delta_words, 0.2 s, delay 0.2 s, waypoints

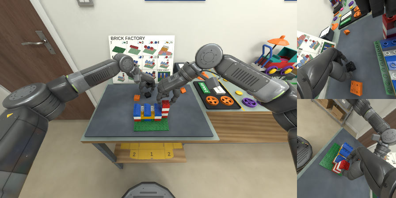R 75 321 288, -1 100 0, -100 -1 -2, 16, tips 15 25 124, 15 67 125, 6 45 63, -10 43 56, -22 42 51. L -6 388 435, 0 100 0, -89 0 -45, 24, tips 15 -20 124, 15 -74 125, 6 -44 74, -10 -41 66, -21 -39 59. Base. Head 0 34. Camera 436, 0 72 70, 100 0 0

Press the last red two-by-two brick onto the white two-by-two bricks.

R right 1 up 10 tipaway 0 open 5t500496500i499505500m500500501r500500500l500500500 L left 1 down 15 ccw 1 close 11t500491500i501506500m500500500r500500499l500500499 B500500500 E496501
